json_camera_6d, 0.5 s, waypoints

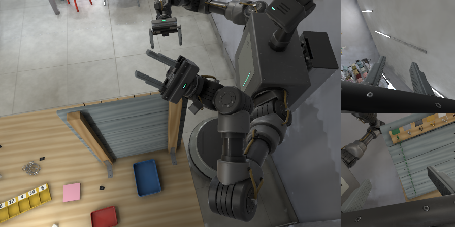R -18 -302 1004, 8 91 -40, -99 11 3, 110. L -59 -115 554, -82 -31 -48, 51 -78 -37, 48. Camera 1956, 2 -47 -88
{"right": {"position": [-0.018, -0.302, 1.004], "rotation": [-0.072, -0.395, -0.916, -0.994, 0.106, 0.032], "gripper": 0.110}, "left": {"position": [-0.059, -0.115, 0.554], "rotation": [0.255, 0.545, -0.798, 0.509, -0.778, -0.369], "gripper": 0.048}}

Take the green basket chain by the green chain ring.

{"right": {"position": [-0.018, -0.302, 1.004], "rotation": [-0.071, -0.395, -0.916, -0.994, 0.105, 0.032], "gripper": 0.110}, "left": {"position": [-0.065, -0.197, 0.651], "rotation": [-0.176, 0.594, -0.785, 0.323, -0.718, -0.616], "gripper": 0.048}}
